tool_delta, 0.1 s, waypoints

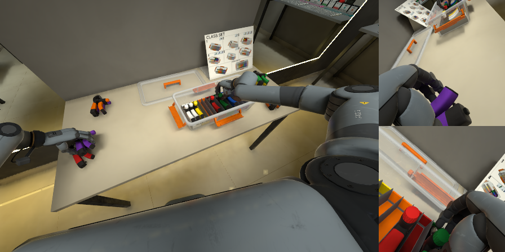R 195 562 610, -6 99 9, -44 -11 89, 36, tips 18 20 124, 26 73 125, 6 72 125, -13 42 60. L -489 546 253, 9 100 -1, -67 5 -74, 54, tips 17 -13 124, 27 -86 125, 6 -81 125, -13 -42 57. Base. Camera 655, 0 83 56, 100 0 0

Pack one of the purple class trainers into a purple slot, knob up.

R517509428500500500508t500495500i500505500m500505500r500499506 L534393475512523513486t502469493i499514499m500519495r500501501 B500500500
